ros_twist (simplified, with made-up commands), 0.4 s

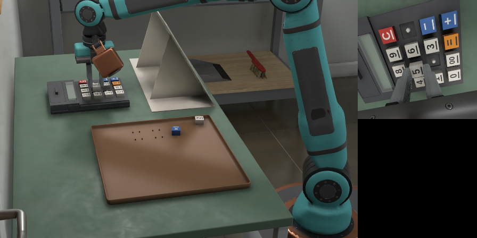R 712 -269 62, 0 0 -100, -100 -4 0, 22. Base. Camera 821 1364 791, -19 -86 -46, -98 21 2

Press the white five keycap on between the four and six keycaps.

twist: {linear: {x: 0.000, y: 0.000, z: -0.015}, angular: {x: 0.00, y: 0.00, z: 0.00}}
gripper: {position: 0.000}
cmd_vel: {linear: {x: 0.000, y: 0.000}, angular: {z: 0.000}}
